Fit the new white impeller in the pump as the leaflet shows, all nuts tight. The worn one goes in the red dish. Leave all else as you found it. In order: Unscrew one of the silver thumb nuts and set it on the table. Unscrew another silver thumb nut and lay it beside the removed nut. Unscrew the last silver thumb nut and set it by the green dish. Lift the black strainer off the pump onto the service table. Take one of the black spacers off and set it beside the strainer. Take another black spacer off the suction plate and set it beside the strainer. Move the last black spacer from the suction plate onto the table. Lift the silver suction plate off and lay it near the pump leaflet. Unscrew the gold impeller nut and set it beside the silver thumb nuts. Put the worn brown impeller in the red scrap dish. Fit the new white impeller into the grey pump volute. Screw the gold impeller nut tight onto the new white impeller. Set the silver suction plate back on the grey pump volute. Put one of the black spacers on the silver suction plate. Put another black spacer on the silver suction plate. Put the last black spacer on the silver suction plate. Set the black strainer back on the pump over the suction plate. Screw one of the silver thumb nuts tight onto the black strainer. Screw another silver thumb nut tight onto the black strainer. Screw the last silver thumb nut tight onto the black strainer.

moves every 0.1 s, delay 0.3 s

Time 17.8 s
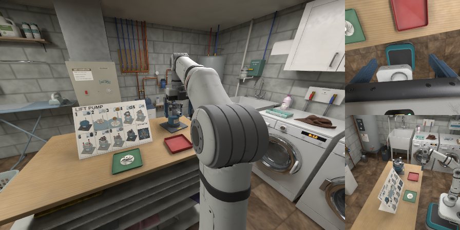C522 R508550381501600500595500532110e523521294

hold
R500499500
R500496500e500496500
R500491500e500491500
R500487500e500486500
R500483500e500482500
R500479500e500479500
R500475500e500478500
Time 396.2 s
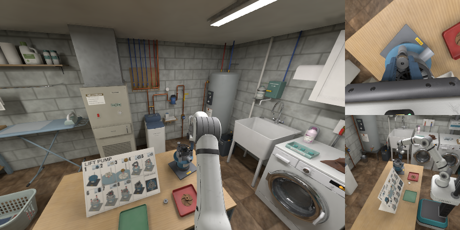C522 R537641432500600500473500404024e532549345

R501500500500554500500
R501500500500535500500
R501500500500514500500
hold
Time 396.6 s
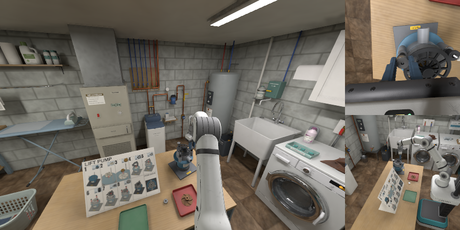C522 R537641432500600500411500455024e532549345

hold
R501500500500500500510
hold
hold
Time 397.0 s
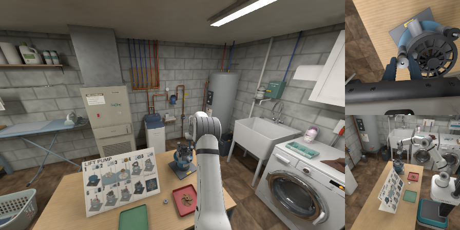C522 R537641432500600500401500485024e532549345

hold
R499500499500495500500
R499500499500475500500
R500499500500453500500
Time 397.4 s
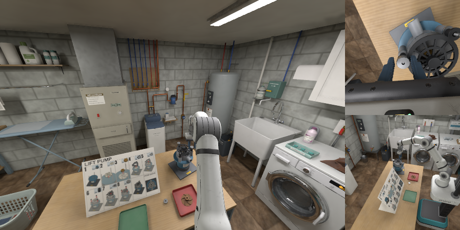C522 R537641432500600500401500485034e532550345

R500499500500442500500
R500500500500439500500
R500500500500439500500
R500500500500439500500
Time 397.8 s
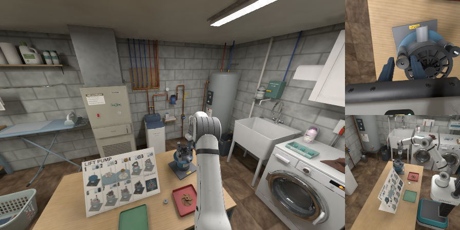C522 R537641432500600500417500444034e532549345

R500500500500439500500
R500500499500439500500
R500500499500439500500
R500499500500439500500
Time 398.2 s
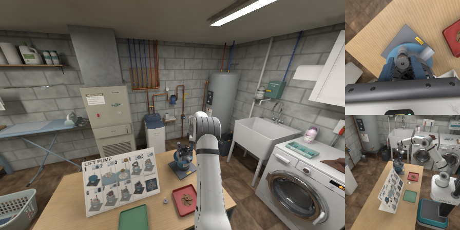C522 R537641432500600500490500400034e532549345

R500499500500439500500
R500500500500439500500
R500500500500439500500
R501500500500439500500
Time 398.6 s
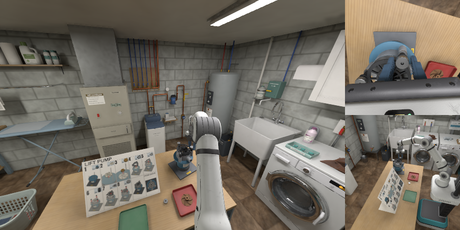C522 R537641432500600500570500429034e532549345

R501500500500439500500
R500500500500439500500
R500500500501439500500
R500500500501438500500
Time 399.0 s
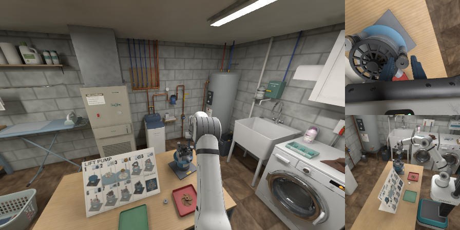C522 R537641432500600500600500508034e532550345

R500499499500439500500
R500499499500443499466
R500500500500463499500
R500500500500485500500
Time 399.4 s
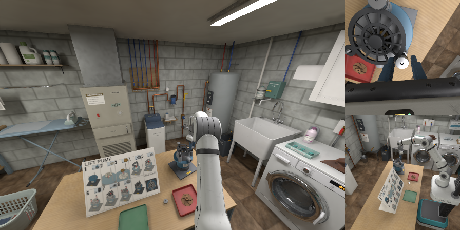C522 R537641432500600500557500582034e532549345

hold
R500500500500504500500
R500500500500523500500
R500500500500544500500
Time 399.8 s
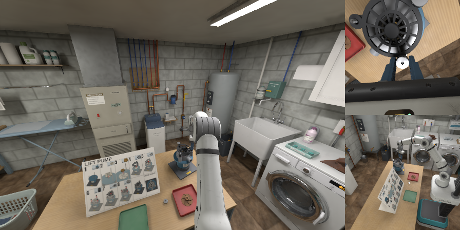C522 R537641432500600500516500599026e532550345

R500500500500555500500
R500500500500557500500
R500500500500557500500
R500500500500557500500
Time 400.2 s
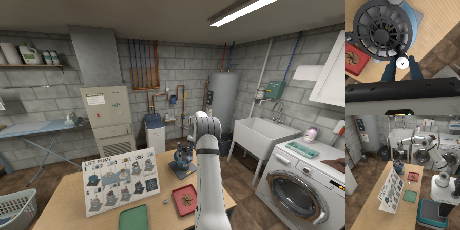C522 R537641432500600500555500584026e532549345

R500500500500558500500
R500500500500558500500
R501500500500557500500
R501500500500557501500
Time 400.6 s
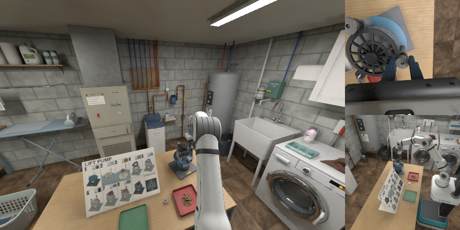C522 R537641432500600500599500517026e532549345

R501500500500558501500
R501500500500558500500
R501500500500558500500
R501500500500558500500
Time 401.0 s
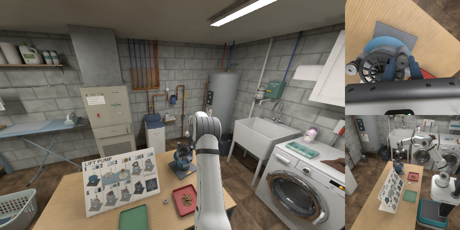C522 R537641432500600500580500440026e532549345

R500500500500558500500
R500500500500554500500
R500500500500535500500
R500500500500515500500
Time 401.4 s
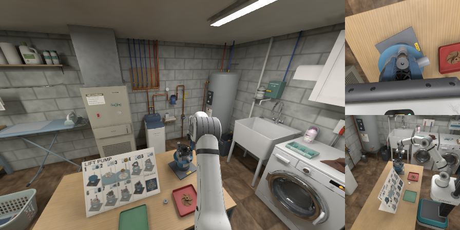C522 R537641432500600500510500401024e532549345

hold
hold
R500500500500501500510
hold
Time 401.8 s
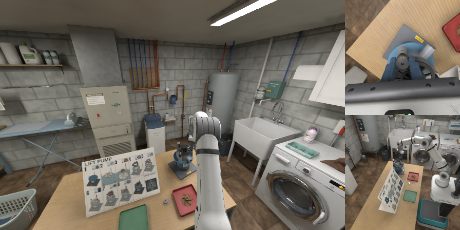C522 R537641432500600500470500405026e532550345

hold
hold
hold
hold
R500488499
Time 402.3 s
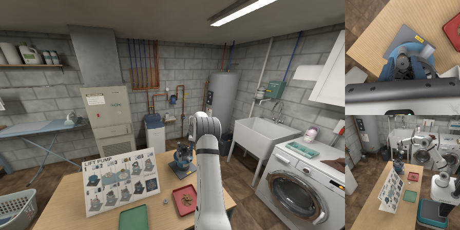C522 R537641432500600500469500405036e532550345

R498477497500498500506
R491478487501490500500
R482488475500480500500
R473495462500470500500
R466498453500463500500
